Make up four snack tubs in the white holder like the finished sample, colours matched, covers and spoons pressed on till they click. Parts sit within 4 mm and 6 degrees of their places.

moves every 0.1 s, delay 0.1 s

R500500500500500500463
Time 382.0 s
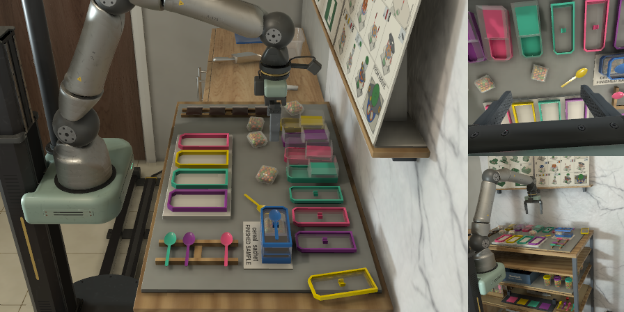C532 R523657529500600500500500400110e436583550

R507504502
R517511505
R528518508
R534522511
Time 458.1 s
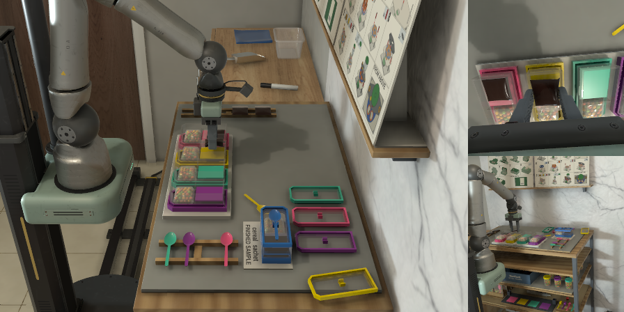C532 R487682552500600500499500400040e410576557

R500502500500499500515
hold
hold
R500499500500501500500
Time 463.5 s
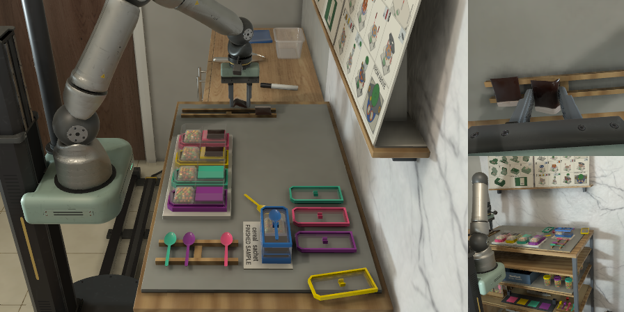C532 R504688622500600500400500500040e442587574

R495464477500489500500
R492479461500481501500
R490491451500477501500
R489497449500475500500
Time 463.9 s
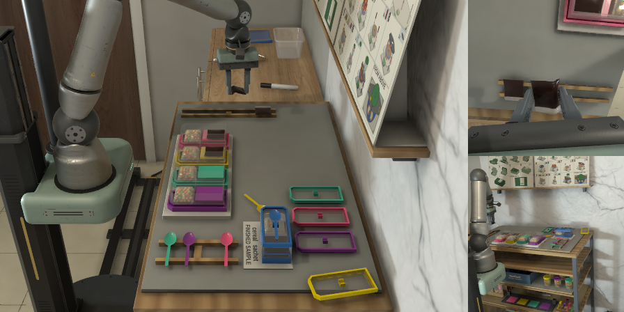C532 R502674610500600500402500479040e432582568

R489500447499474500500
R490500447499474500500
R490500448500474500500
R489500448500474500500
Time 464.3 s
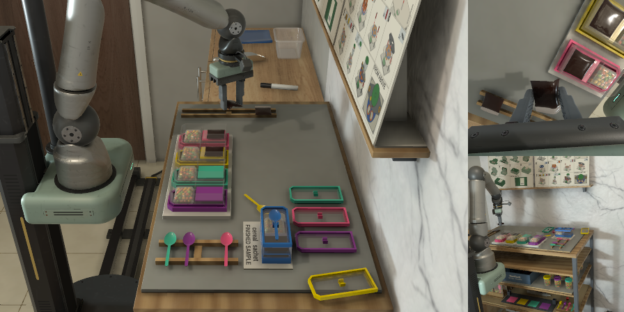C532 R498674587500600500417500444040e421578562

R489500448499475500500
R489500448499475500500
R489500447500474501500
R489500447500474501500
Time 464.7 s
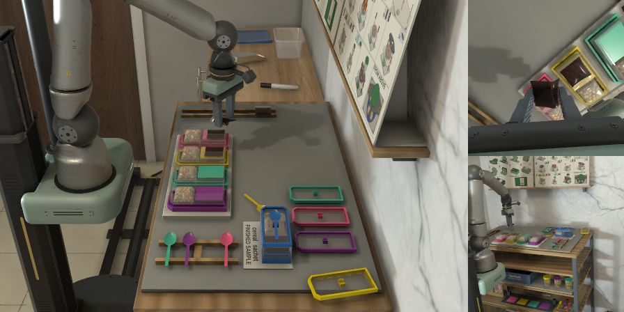C532 R493674564500600500444501417040e412576559

R490500448499474500500
R489501449499474500500
R490504451500475500500
R491507456500478500500
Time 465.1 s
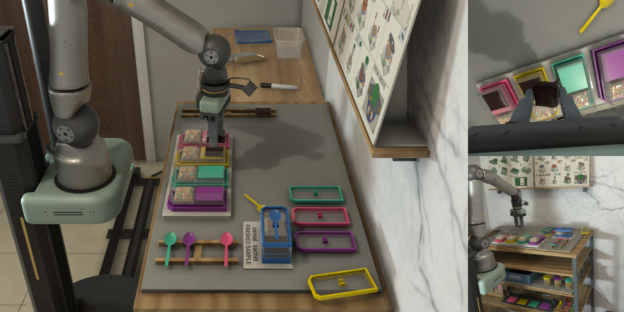C532 R489675541500600500480500402040e409576556

R494514470499485500500
R497518485499492500500
R499513494
hold
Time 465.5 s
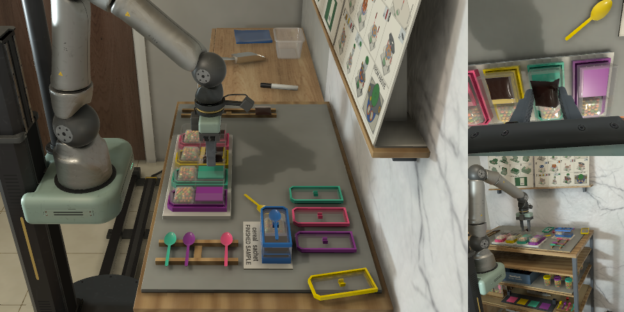C532 R487681530500600500500500400040e412576554

hold
hold
hold
hold
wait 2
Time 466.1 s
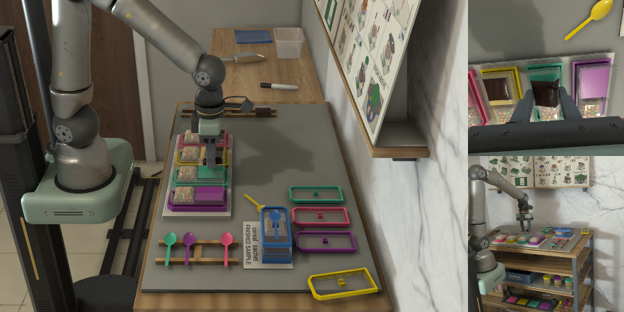C532 R487681529500600500500500400040e413576554

hold
hold
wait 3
R500504500
R500507500
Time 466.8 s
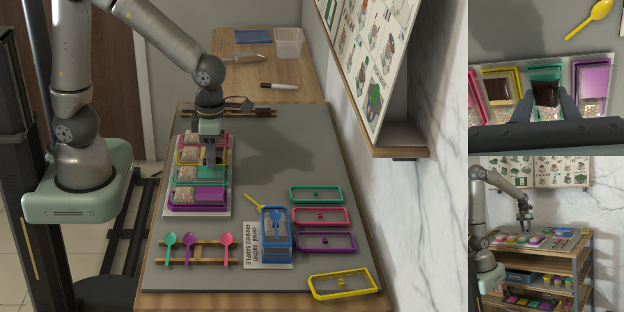C532 R487681529500600500500500400040e413576554

R500505500500499500500
R500502500500499500516
hold
R500500500500501500500
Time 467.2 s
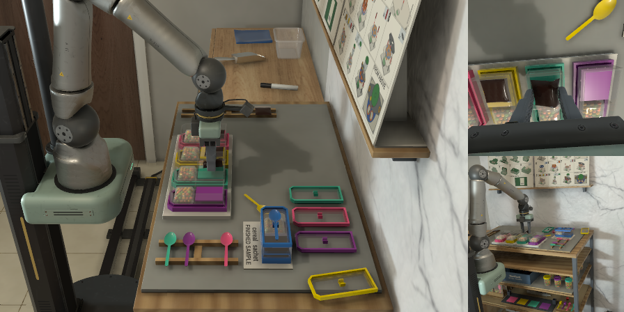C532 R487683529500600500500500400048e414576553

hold
hold
hold
hold
R502485506500503500500
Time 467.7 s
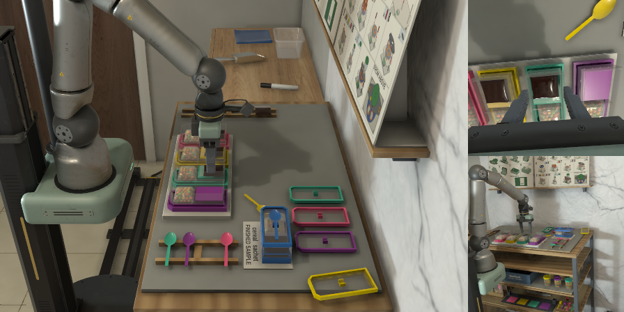C532 R487683529500600500500500400056e414576553

R506472515500507500500
R512477530500514500500
R517490543500521500500
R520497550500524500500
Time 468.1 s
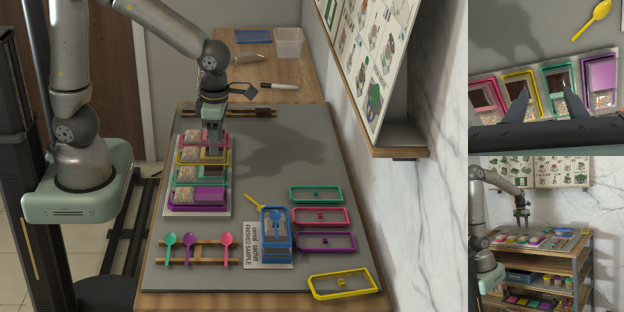C532 R490675539500600500484500401056e411576555

R520499551500525500500
R520501551501526500500
R520501551501526500500
R520500551500525500500
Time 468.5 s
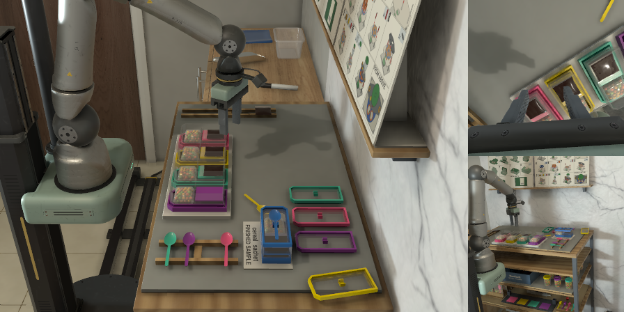C532 R499674562500600500448500415056e416577557

R520500551500525500500
R520500552501525500500
R520500551501525499500
R520500551500525499500
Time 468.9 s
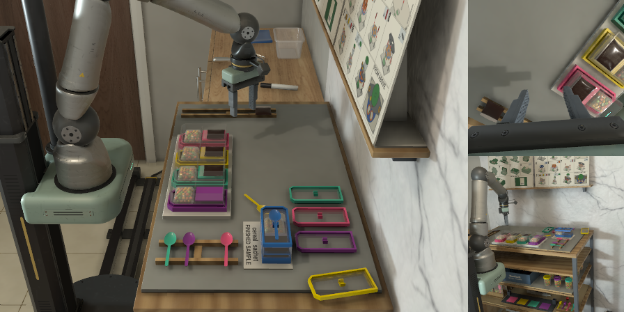C532 R507674584499600500420500440056e426579561

R520500551500525500500e528512513
R520501551500526500500
R520501550500526500500
R519507549501524499500
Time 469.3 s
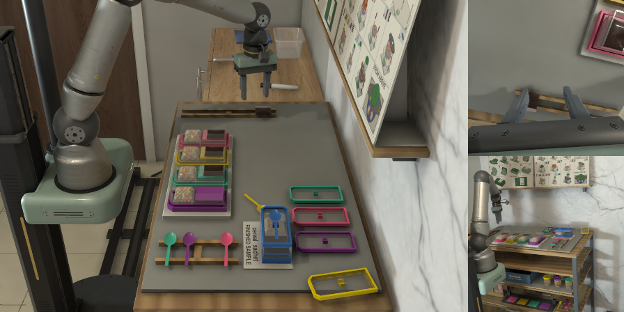C532 R516674607499600499403499475056e438584567

R517515543501521499500
R511524527500514500500
R505529511
R501520501
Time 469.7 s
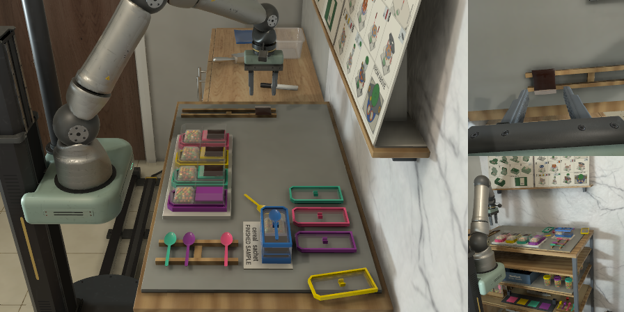C532 R522682623499600499400499500056e449592577

R499507500501500499500
hold
R500499500500500500500
hold
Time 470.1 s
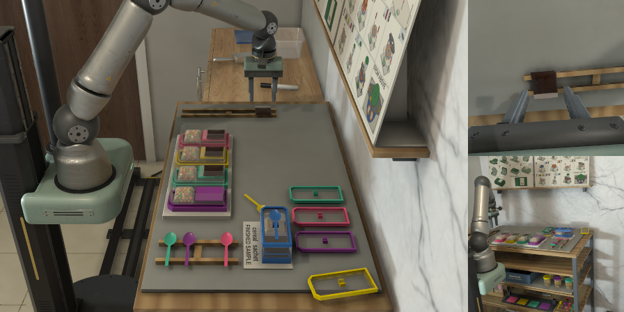C532 R522686623500600500400500501056e450593578

hold
R501512499
R502522499500499500500
R501523499
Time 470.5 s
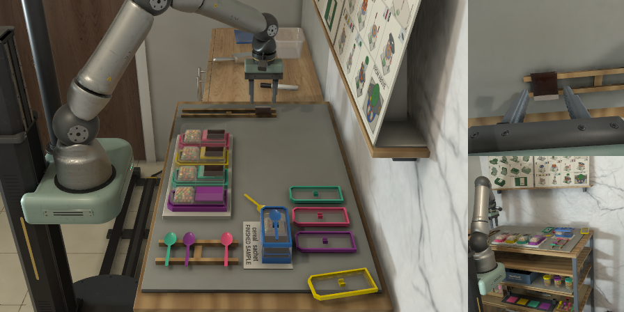C532 R522689622500600500400500500056e451593578

R500518500500500500497
R500512500500500500500
R500505500500499500493
R500501500
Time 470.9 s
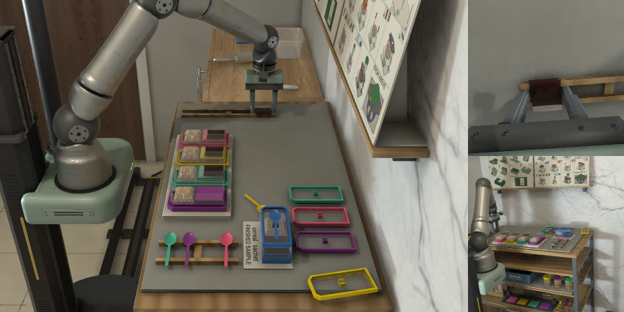C532 R522696622500600500400500500046e454596580

R500502500500500500497
R500502500
R500501500500500500497
hold
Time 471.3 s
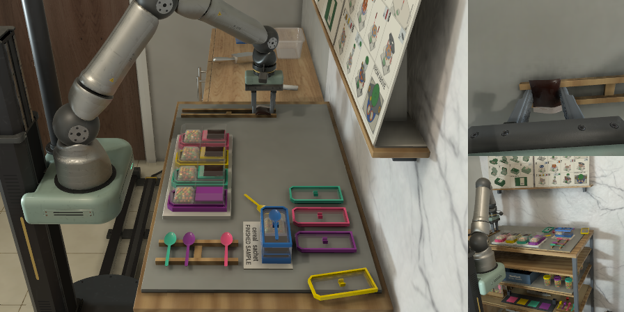C532 R522696622500600500400500499040e454596580

hold
R500500500500501500500
hold
hold
hold
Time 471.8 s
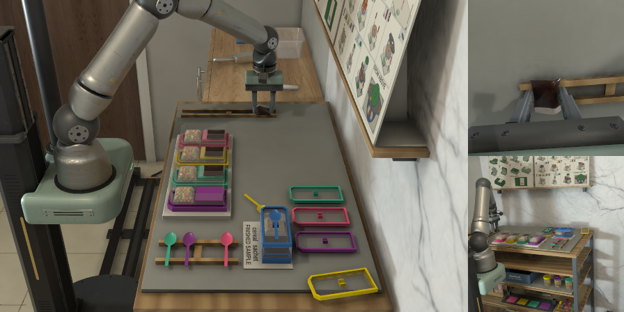C532 R522696622500600500400500500040e454596580

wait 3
R500486500
R500470500
R499457498500499500500
R498454493500497500500
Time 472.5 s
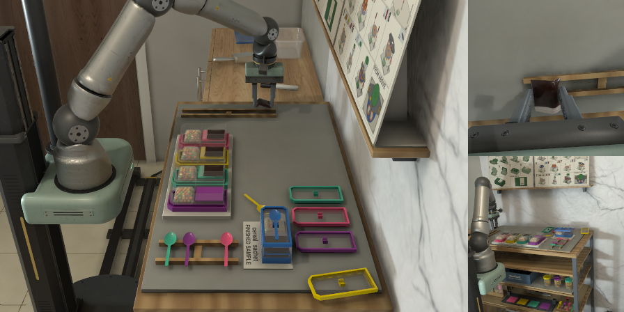C532 R522688622500600500400500500040e452594579

R493464477500491500500
R487479461500485500500
R484491451500481500500
R483497449500480500500
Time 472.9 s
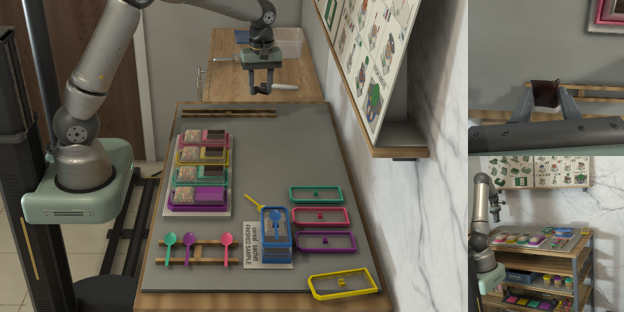C532 R518674610500600500401500483040e443587572

R483500448500480500500
R484500448500480500500
R484500448499480501500
R484500448499479501500
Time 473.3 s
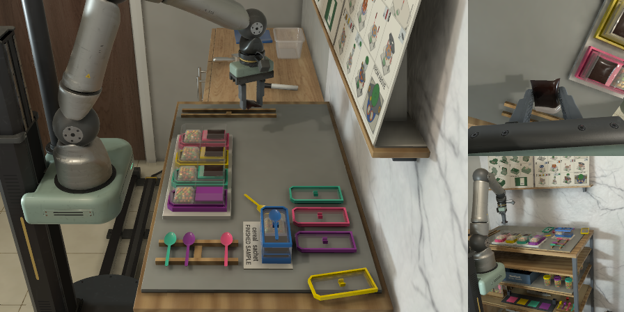C532 R511674587500600500411501454040e432581563

R483500448500479500500
R483500448500480500500
R483500449500480500500
R484500449499479500500
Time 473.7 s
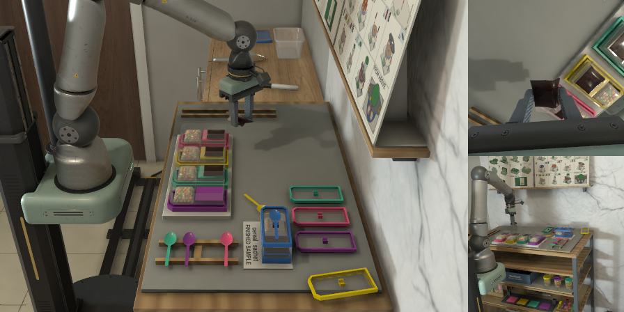C532 R504674564500600501429501429040e423578558

R483500448499479500500
R484500449500480501500
R484500448500480501500
R483500448499479500500
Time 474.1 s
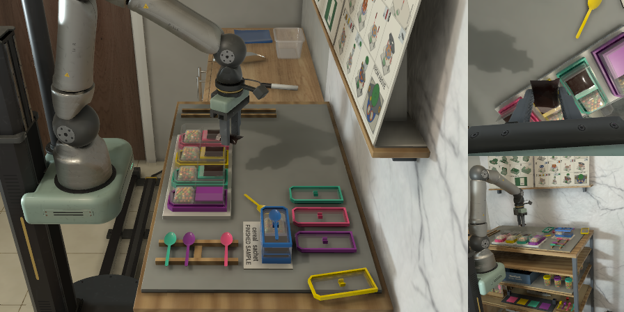C532 R497674541500600501454501411040e417577555

R483500448499479500500
R484500449500480500500
R485503451500481500500
R486506456499482500500
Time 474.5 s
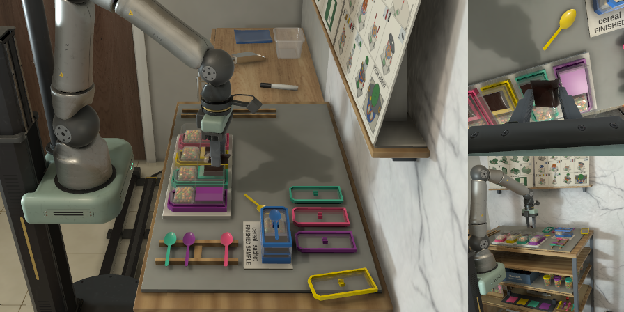C532 R490674518500600501484501401040e415577551

R490514470499487500500
R495519484499494500500
R498514494500498500500
hold
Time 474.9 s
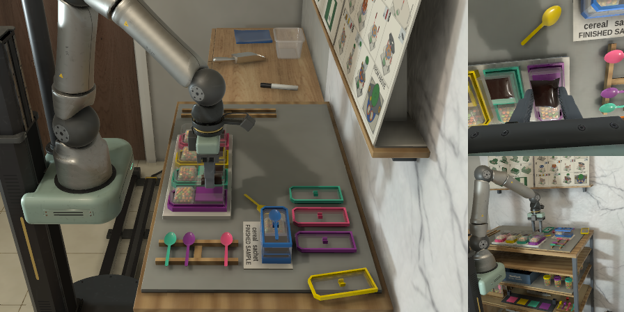C532 R487681507500600500499500400040e418578548

hold
hold
hold
hold
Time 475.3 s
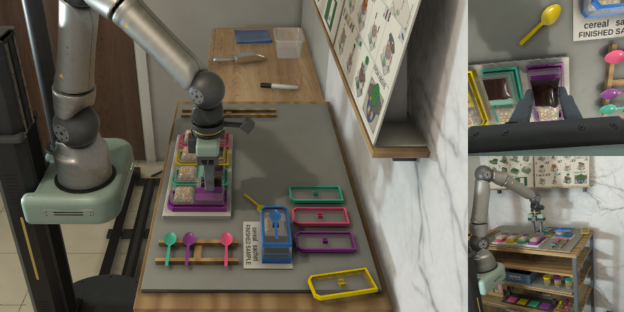C532 R487681507500600500499500400040e419578547

hold
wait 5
R500504500
R500507500
R500505500500499500500
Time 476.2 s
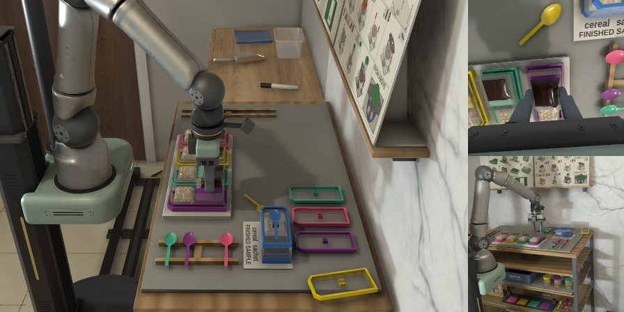C532 R487682507500600500499500400040e419578547

R500501500500499500515
R500500500
hold
hold
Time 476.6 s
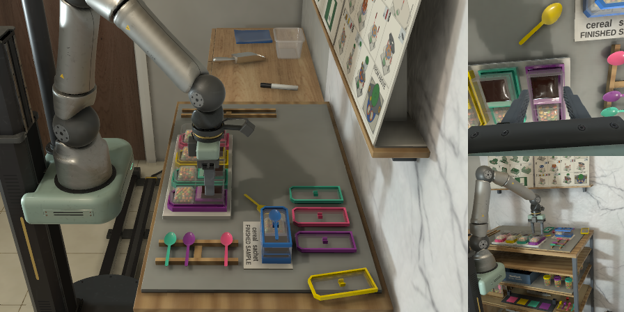C532 R487683507500600500500500400055e420578547

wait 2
R506485501
R515472502
R530478504e511503494
R545491505500500501518e526508487
